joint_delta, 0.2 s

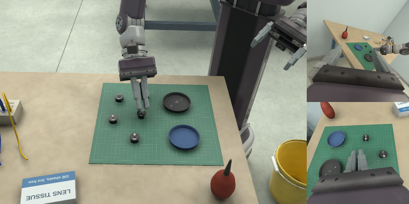R joints -17 64 24 71 124 35 24, 575 75 894, 44 62 -65, 82 -58 0, 9. L joints 90 70 37 131 -83 -85 136, 282 268 1007, 99 -1 -14, 2 -97 25, 94. Torso joints 817. Camera 1021 487 1464, -56 -47 -68, -66 75 3

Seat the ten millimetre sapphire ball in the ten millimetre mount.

R502515498487499500500498
